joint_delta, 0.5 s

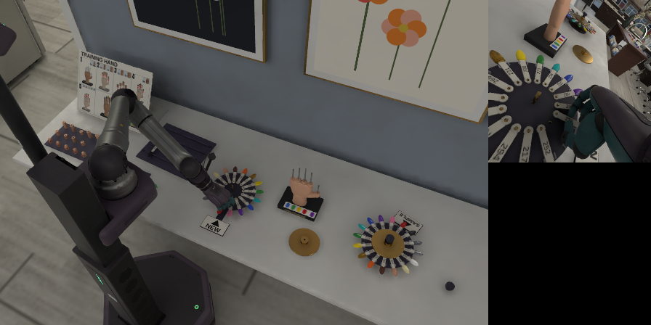R joints -38 99 -52 124 141 31 -23, 338 -212 41, 7 1 -100, 9 -100 0, 1, tips 17 35 106, 19 57 108, 7 45 63, -10 42 56, -22 41 51. Torso joints 812. Base. Camera -384 -880 1501, 50 39 -78, 57 -82 -4

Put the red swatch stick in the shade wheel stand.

R500505503496504499501499t500502499i500498500m500500500r500500500l500500500
